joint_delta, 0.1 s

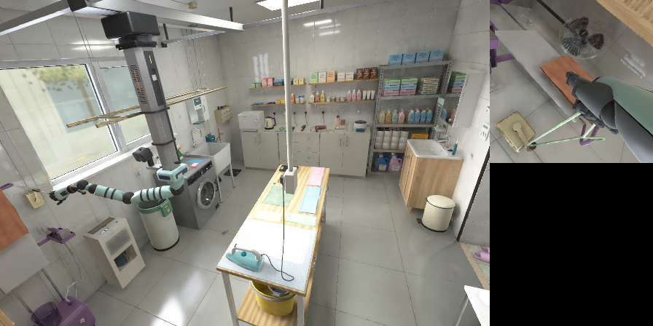R joints -32 83 46 0 -51 -102, 766 432 1335, 100 -7 -5, 6 95 -29, 0, tips 60 98 79, 22 52 76, 5 53 75, -12 51 76, -29 49 68. Torso joints 186. Base. Camera -1203 1159 2083, 41 -82 -41, -91 -39 -11

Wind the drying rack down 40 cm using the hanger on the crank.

R503524444527530488500t499500500i500500500m500500500r500499499l500500501 B500500500
